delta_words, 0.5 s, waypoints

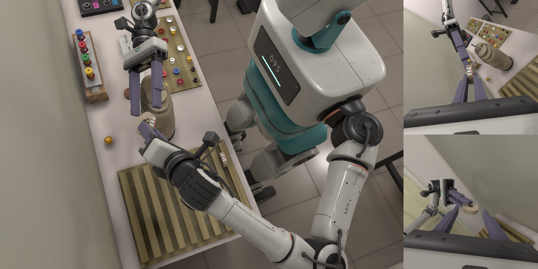R -84 685 366, 7 17 -98, -69 72 7, 73. L -76 682 304, -46 55 70, 71 69 -8, 15. Base. Camera 1057, 8 92 40, 100 -8 0

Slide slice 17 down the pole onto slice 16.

R left 4 up 1 near 40 cw 1 L right 0 tipaway 0 close 5 B500500500
